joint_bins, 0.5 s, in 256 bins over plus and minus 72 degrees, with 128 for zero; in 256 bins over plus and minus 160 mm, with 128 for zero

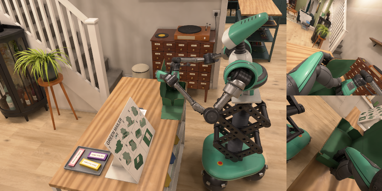R joints 55 34 -47 94 76 -87 -48, 489 -103 835, 1 -17 -98, -4 98 -17, 19, tips 16 35 122, 21 68 124, 4 70 124, -12 68 121, -28 69 110. L joints 38 28 -6 107 78 -66 45, 551 93 1068, -8 -94 -34, -100 9 -3, 52, tips 15 -13 124, 21 -80 125, 4 -81 125, -12 -81 121, -27 -83 109. Torso joints 220. Base. Camera 247 1603 1884, 25 -80 -55, -96 -26 -6

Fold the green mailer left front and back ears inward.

130 127 127 128 127 126 129 12 128 128 128 128 128 128 128 128 128 128 128 128 128 128 128 128 128 128 128 128 128 128 139 128 128 128 128 127 128 128 128 128 128 128 128 128 128 128 128 128 128 128
